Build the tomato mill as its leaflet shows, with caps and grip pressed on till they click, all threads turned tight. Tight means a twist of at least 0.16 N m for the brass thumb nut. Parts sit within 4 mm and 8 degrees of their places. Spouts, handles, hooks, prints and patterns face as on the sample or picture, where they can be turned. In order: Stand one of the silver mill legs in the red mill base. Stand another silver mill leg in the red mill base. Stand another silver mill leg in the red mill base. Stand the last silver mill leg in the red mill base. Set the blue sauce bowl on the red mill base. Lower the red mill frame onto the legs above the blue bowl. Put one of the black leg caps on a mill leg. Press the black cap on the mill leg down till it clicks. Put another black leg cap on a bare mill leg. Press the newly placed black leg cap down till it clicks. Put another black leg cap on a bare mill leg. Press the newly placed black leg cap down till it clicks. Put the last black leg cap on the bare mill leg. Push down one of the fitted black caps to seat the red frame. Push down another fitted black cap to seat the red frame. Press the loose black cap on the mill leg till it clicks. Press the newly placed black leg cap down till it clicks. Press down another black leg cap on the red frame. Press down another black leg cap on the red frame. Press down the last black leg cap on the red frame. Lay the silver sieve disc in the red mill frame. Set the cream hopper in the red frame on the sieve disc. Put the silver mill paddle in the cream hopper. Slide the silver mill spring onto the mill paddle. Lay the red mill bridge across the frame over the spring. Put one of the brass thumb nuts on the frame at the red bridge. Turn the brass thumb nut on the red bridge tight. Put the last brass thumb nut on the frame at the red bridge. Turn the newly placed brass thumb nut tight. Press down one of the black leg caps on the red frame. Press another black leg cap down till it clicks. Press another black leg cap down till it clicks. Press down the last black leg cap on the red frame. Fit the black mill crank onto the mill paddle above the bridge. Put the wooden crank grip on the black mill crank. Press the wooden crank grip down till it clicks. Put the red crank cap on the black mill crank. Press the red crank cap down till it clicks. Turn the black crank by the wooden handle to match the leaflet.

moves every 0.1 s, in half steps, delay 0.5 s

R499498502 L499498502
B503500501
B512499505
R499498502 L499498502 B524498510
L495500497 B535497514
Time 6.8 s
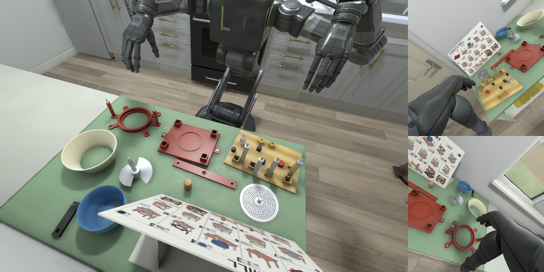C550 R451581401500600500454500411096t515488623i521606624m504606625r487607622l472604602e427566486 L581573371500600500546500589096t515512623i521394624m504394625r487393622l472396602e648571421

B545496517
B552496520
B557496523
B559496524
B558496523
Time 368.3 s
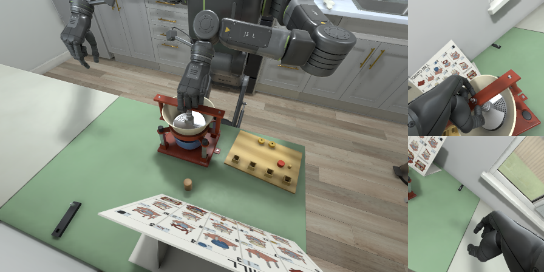C550 R402583402500600500467500406016t515525624i515569625m507544574r490540566l479539560e388543501 L490595358499600501534500594013t518473607i517435608m507455563r490458556l478458551e577551364

hold
Lt500489495i502511495r500499500
Lt500496499i501504499
Lt500501500i500499500r500501500
Lt500502500r500501500
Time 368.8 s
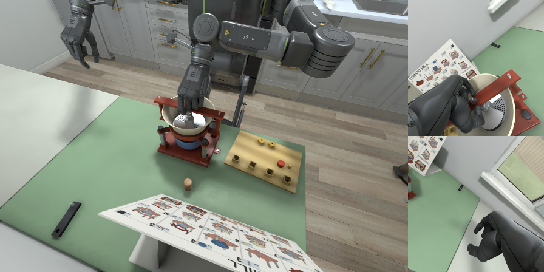C550 R402583402500600500467500406016t515525624i515569625m507544574r490540566l479539560e388543501 L490597358499600501534499594013t518473607i517435608m507455563r490458556l478458551e577552364

L503500499t500503500i500498500
Lt500503500i500498500
Lt499506500i499494500m500501502r500500501l500501501
Li499493500m500501505r500501504l501503503
Lm500501507l500501504
Lt500501499i500497499r500501507l500501503
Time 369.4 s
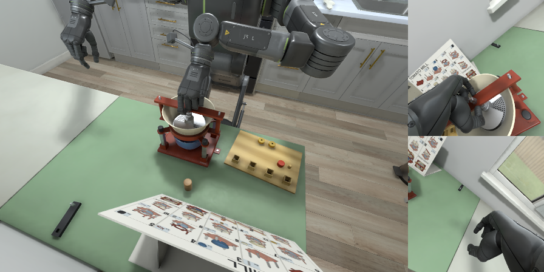C550 R402583402500600500467500406016t515525624i515569625m507544574r490540566l479539560e388543501 L490597358499600501534500594015t517474607i517433608m507455563r490458556l478458551e577552364

L502496501m500500504l500500506
L502486501m500500507r500500504
L502474501m500500505r500500502
L502458501m500500503r500500502e499474497
L503450502e497468498
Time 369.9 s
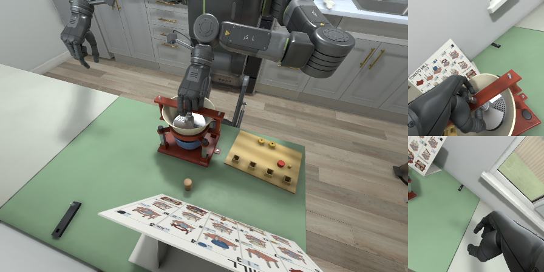C550 R402583402500600500467500406016t515525624i515569625m507544574r490540566l479539560e388543501 L490597358499600501534500594024t517481607i517426608m507456567r490459559l478460553e577552364

L502452501
L503464502
L502478501
hold
hold
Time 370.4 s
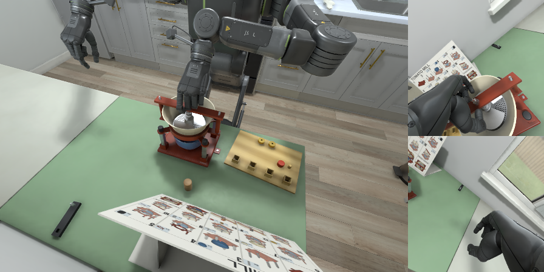C550 R402583402500600500467500406016t515525624i515569625m507544574r490540566l479539560e388543501 L490593358499600501534499594025t517481606i517425607m507456575r490460565l478460559e577550364

hold
Lt500500501i500499502
Lt501505509i500493511m499499511
Lt501514516i502481517m498488532
Lt499525516i504476514m499459547
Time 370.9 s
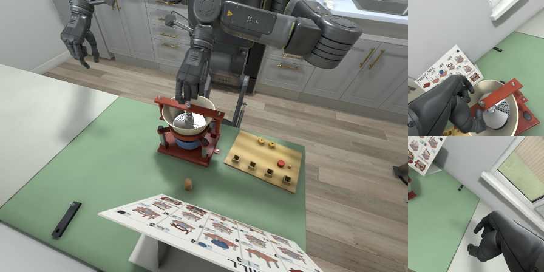C550 R402583402500600500467500406016t515525624i515569625m507544574r490540566l479539560e388543501 L490586358499600501534500594025t517481606i517425607m507456575r490460566l478460559e577545364

Lt498526508i506479506m500445539
Lt500518502i506489501m502450519
Lt499508499i504495499m502471503
Lt499503500m501488499
hold
Li500497499
hold
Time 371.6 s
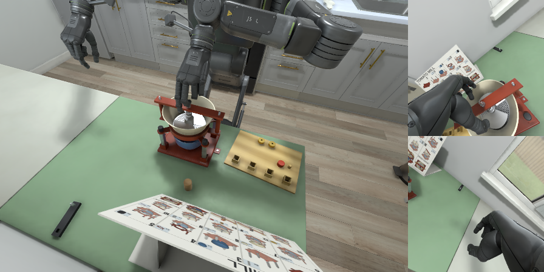C550 R402583402500600500467500406016t515525624i515569625m507544574r490540566l479539560e388543501 L490586358499600501534500594077t516504624i520399625m505423622r490460566l478460559e576545364

L509498501t500494501i500503500m500505500
L525494501500498500500t500489501i500510500m500511500
L552492499500496500500t500486501i500511500m500512500
L581486497500494500500t500489501m500512500
L606484498500492500500i500507499m500512500e597492514
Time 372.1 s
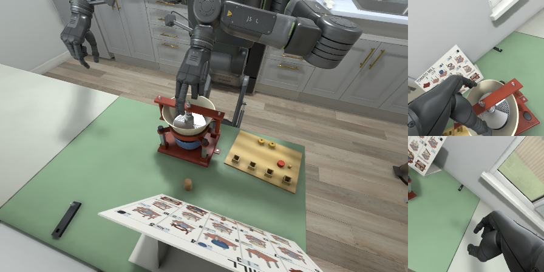C550 R402583402500600500467500406016t515525624i515569625m507544574r490540566l479539560e388543501 L490586358499600501534500594096t515512623i524398626m507394625r490460566l478460559e576545364

L618482498500490500500i500511500m500512500e608488523
L623482497500490500500t500499498i500512500m500512500e618488533
L625482498500490500500t500493499i500512500m500512500
L623498497499490497500t500491500i500511500m500510500
L613528498499490497500t500490500i500505500m500505500
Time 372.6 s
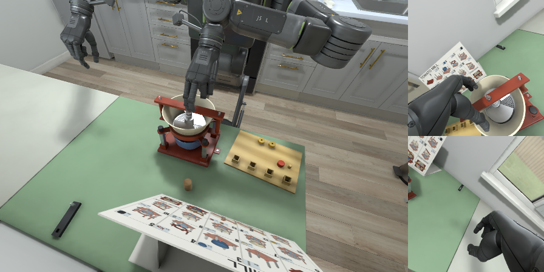C550 R402584402500600500467500406016t515525624i515569625m507544574r490540566l479539560e388543501 L498585358499600501532500595077t515499625i523408626m506407625r490460566l478460559e584545365

L600558497501490498500t500489500i500504500m500503500
L593580497501490498500t500494500i500501500m500501500
L585590498500490500500t500496499i500505499m500504499
L583596498500490500500t500499500i500501500m500501500
L581596497500490500500t500497500i500501500m500501500
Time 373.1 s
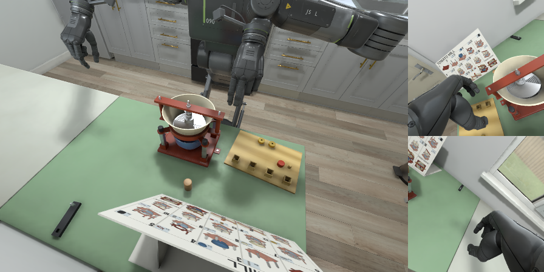C550 R402583402500600500467500405016t515525624i515569625m507544574r490540566l479539560e388543501 L527581357498600500524500597051t515491625i523424625m506425625r490460566l478460559e612544373

L578594498499490497500t500488498i500504499m500504499r500500498l501500499
L576594497498490499500t500497500i500499500m500499500r500500501l501501500
L571590498500490500500r500500501
L561582499500492500500r500500501
L539564498
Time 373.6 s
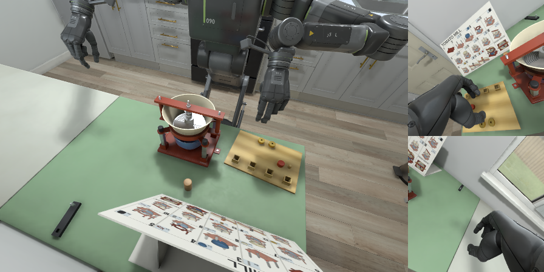C550 R402583402500600500467500406016t515525624i515569625m507544574r490540566l479539560e388543501 L549600357499600500516500599037t515482624i523430625m506429625r490460566l478460559e633551389

L517540499
L505520499
hold
hold
L498498499
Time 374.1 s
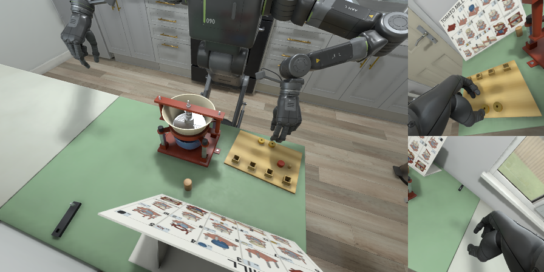C550 R402583402500600500467500406016t515525624i515569625m507544574r490540566l479539560e388543501 L566622357500600500508500600034t515477624i524429625m506429625r490460566l479461559e643553402

hold
L498506499500498500500e495500492
L498516499e493500489
L498524499
L498530499
L499530502
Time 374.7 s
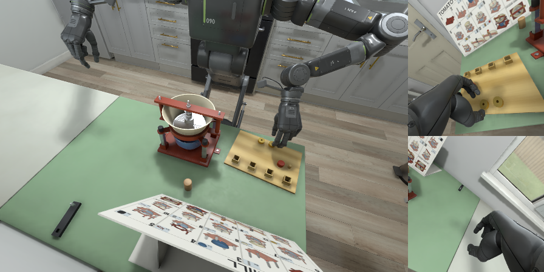C550 R402583402500600500467500406016t515525624i515569625m507544574r490540566l479539560e388543501 L569628356500600500507500600035t515478624i524428625m506428625r490460566l479461559e643554403

L500526500
L500514500
hold
hold
hold
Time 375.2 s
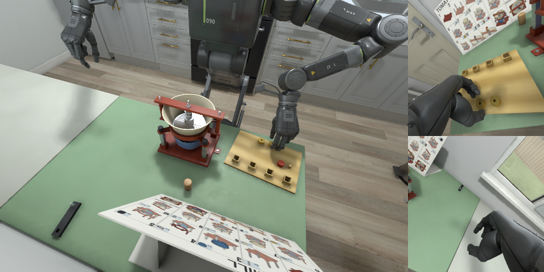C550 R402583402500600500467500406016t515525624i515569625m507544574r490540566l479539560e388543501 L568633356500600500507500600035t515478624i524428625m506428625r490460566l479461559e642555401

hold
L498500499
hold
L499500497
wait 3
Lt500494500i500504500m500504500
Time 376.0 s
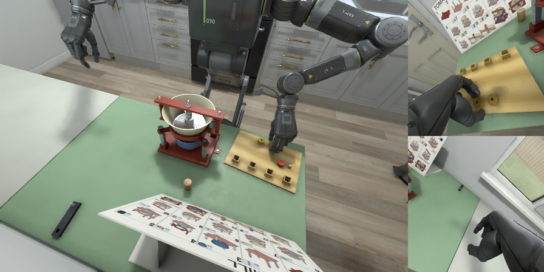C550 R402583402500600500467500406016t515525624i515569625m507544574r490540566l479539560e388543501 L568635356500600500507500600035t515478624i524428625m506428625r490460566l479461559e641556400

hold
Lt500499500i500504500m500504500
Li500504500m500504500
Li500504500m500504500
Li500504500m500504500
Li500505500m500505500
Li500505500m500505500
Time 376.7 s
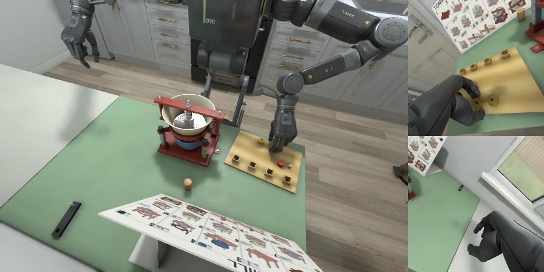C550 R402583402500600500467500406016t515525624i515569625m507544574r490540566l479539560e388543501 L568635356500600500507500600031t515477625i524431625m506431625r490460566l479461559e641557400

Li500505500m500505500
Li500505500m500505500
L500500500i500505500m500501500
Li500505500m500499500
Li500506500
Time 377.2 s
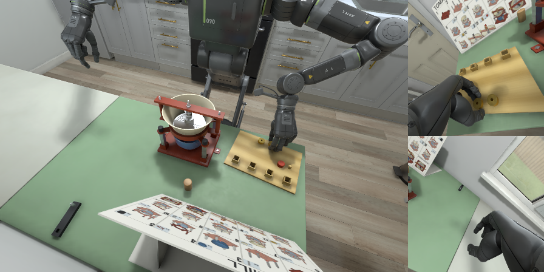C550 R402583402500600500467500406016t515525624i515569625m507544574r490540566l479539560e388543501 L568635356500600500507500600024t515477625i524438625m506438625r490460566l479461559e641557400

Lt500492499i499502499m500503499
Lt501487498i499503498m500506498r500500498l500499498
Lt501485497i499504497m499507498r500500497l501500497
Lt501489498i499504498m499505498
Lm499506498r500500497l501500497
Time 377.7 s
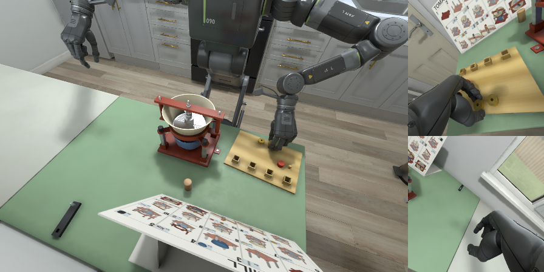C550 R402583402500600500467500406016t515525624i515569625m507544574r490540566l479539560e388543501 L568635356500600500507500600021t515478625i524444626m506440625r490460566l479461559e641557400

Lt500491498m500505498r500500497
Ll500500498
Lr500500497l500500498
L500498500l500500498
L500486500
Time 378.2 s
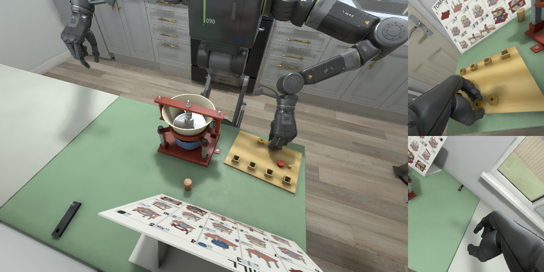C550 R402583402500600500467500406016t515525624i515569625m507544574r490540566l479539560e388543501 L568635356500600500507500600017t515475625i524445625m506441625r490460563l479461557e641557400

L497470501r500499498l500499498
L485446502
L469428509
L449416516r499499499l500499499
L432414520
L421414523t500489498m500506498
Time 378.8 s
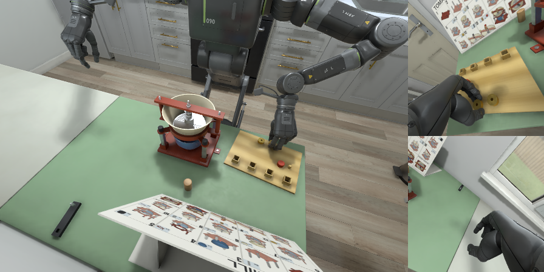C550 R402583402500600500467500406016t515525624i515569625m507544574r490540566l479539560e388543501 L568635356500600500507500600017t515475624i523445625m506441625r490461559l479461553e641556400

L418414523t500488497m500507497r500499499l500499500e434496428
L418412523t500487497i499505499e425488422
L419412522i499505498r500498499e415482423
L420412524e409478426
L420414524
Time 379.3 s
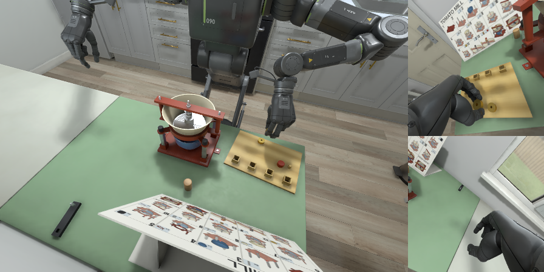C550 R402583402500600500467500406016t515525624i515569625m507544574r490540566l479539560e388543501 L559618359500600500507500600017t515475624i523445625m506441625r490459557l478459551e638555396

L416418524e389456436
L412424522e390426446
L401444517e381406457
L392466512e378404471
L386486504t500489498i499504499e376428481
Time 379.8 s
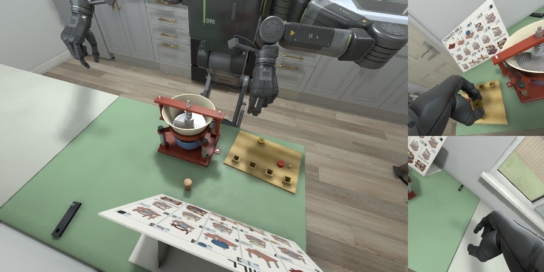C550 R402583402500600500467500406016t515525624i515569625m507544574r490540566l479539560e388543501 L540597365500600500507500600017t515475624i523445625m507441626r490457556l478458551e620552379

L383494497t500488497e378454490
L383498493t500487497
L384498491m499508496
L382498490i499505498
L384500491
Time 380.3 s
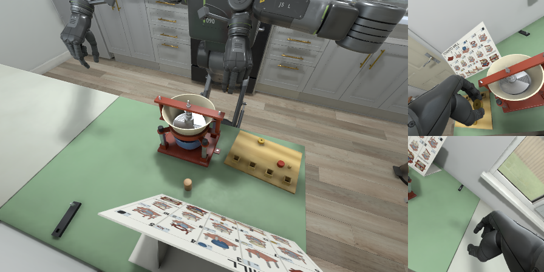C550 R402583402500600500467500406016t515525624i515569625m507544574r490540566l479539560e388543501 L517582369500600500507500600017t515475624i523445625m507441626r490457556l478458551e592535366

L388502493e399500521
L396504494
L426512495
L460520497
L488518497
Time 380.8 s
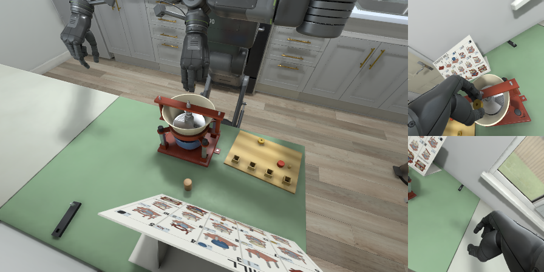C550 R402583402500600500467500406016t515525624i515569625m507544574r490540566l479539560e388543501 L488582368501600500506500600017t515475624i523445625m506441625r490457556l478458551e564530366

Lt499491498i500502499m500506498
hold
hold
hold
hold
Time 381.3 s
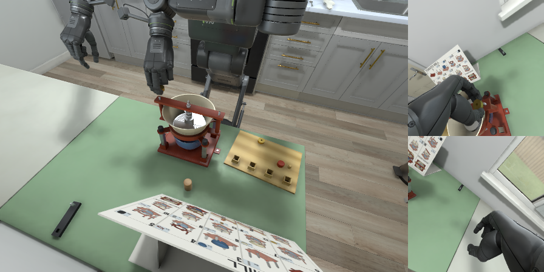C550 R401584402500600500467500406016t515525624i515569625m507544574r490540566l479539560e388543501 L466584367501600500507500600016t515475624i523445625m506442625r490457556l478458551e544531370

L504498500
L506498501
hold
hold
hold
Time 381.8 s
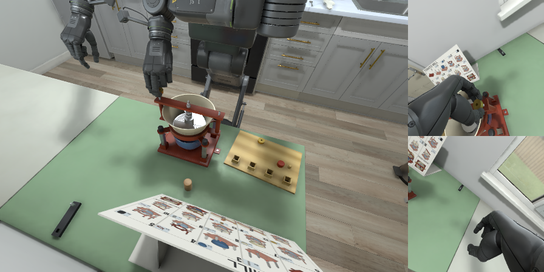C550 R402583402500600500467500405016t515525624i515569625m507544574r490540566l479539560e388543501 L466585366500600500507500600017t515475624i524444625m506441626r490457556l478458551e544532370

L499504497497500498500
L498512496494500499500
L498516496
L500516500
L502508501498500499500
hold
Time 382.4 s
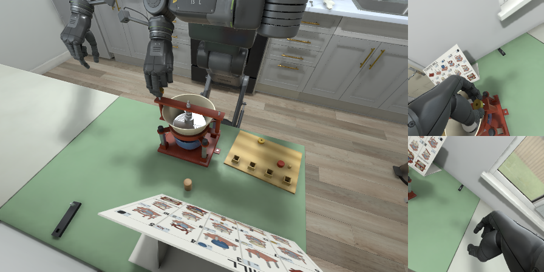C550 R402583402500600500467500406016t515525624i515569625m507544574r490540566l479539560e388543501 L466586367500600500507500600017t515475624i524444625m506441626r490457556l478458551e544532370

L502498501m500507496
hold
hold
L503500502t500489497i499503499m499508496
L503504502500508500500t500488497
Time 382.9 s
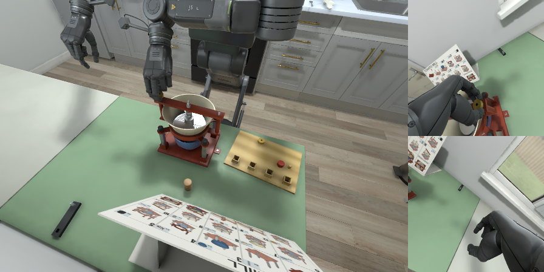C550 R402583402500600500467500406016t515525624i515569625m507544574r490540566l479539560e388543501 L465589366501600497507503600017t515475624i524444625m506441626r490457556l478458551e543534370

L502504501502546501500
L501500503502590501500i499504499m500509496e575494475
L501498505500616500500t500488497
L502498508499622502500t500486497i499505499m500510496
L502500508499614502500t500484496i499506498e585516483
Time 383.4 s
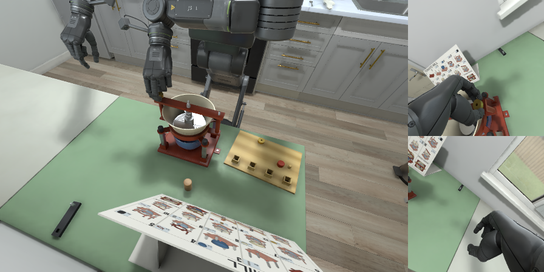C550 R402583402500600500467500406016t515525624i515569625m507544574r490540566l479539560e388543501 L465589366501600496507503600017t515475624i524444625m506441625r490457556l478458551e543534371

L503500507502604501500m499511495e563500491
L503500507502596501500
L504498505502590501500
L504498505501586503500
L505500503499586502500
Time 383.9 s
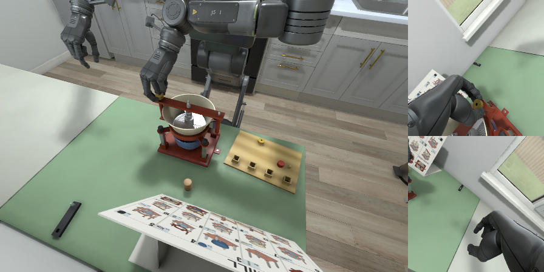C550 R402583402500600500467500405016t515525624i515569625m507544574r490540566l479539560e388543501 L465590366500600497568503574016t515474624i523444625m506441625r490457556l478458551e559535366

L505500503499590502500e477542500
L507498504500594500500
L507498504500602500500
L508500502500614500500
L508500502500624500500e379510530
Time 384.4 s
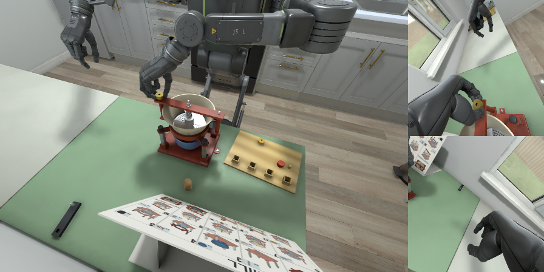C550 R402584402500600500467500406016t515525624i515569625m507544574r490540566l479539560e388543501 L465590368498600499600503503016t515474624i524445625m506441625r490457556l478458551e569538364

L508500502500622500500e370486541
L508498502500588500500e401478536
L506498501500542500500
Lt499483495
L504498500
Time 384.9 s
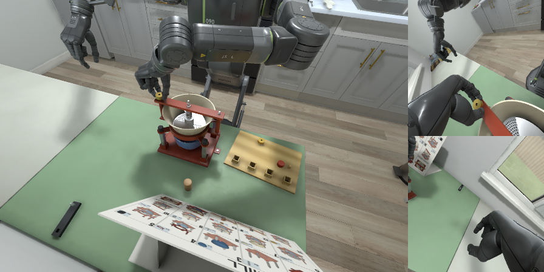C550 R402583402500600500467500406016t515525624i515569625m507544574r490540566l479539560e388543501 L466590368497600501572503430016t515474624i524445625m506441625r490457556l478458551e557548366

hold
Lt499486496m500509496
L499500497497498498500t499494499i500502499m500504498
L498502492493496496500t500501500i500499500m500499500
L498502492495490497500t500501500
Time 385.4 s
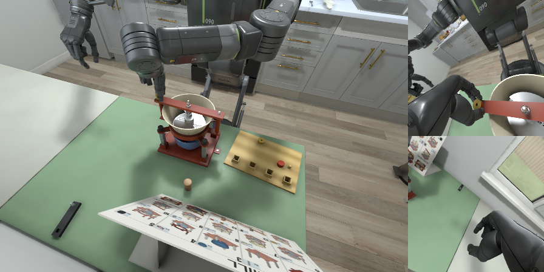C550 R402584402500600500467500406016t515525624i515569625m507544574r490540566l479539560e388543501 L467590368498600504520504402016t516474624i524445625m506442625r490457556l478458551e539546371

L500502496497482498500t500502500i500498500m500498500
L502502497498452499500t500502500i500498500m500498500
L504500498499418502500t500504500i500495500m500496500e596502464
L505498499499394502500t500506500i500485499m500489499r500500503l500500503
L504498500499388502500t500503500i499484499m500488499r500501504l501502505
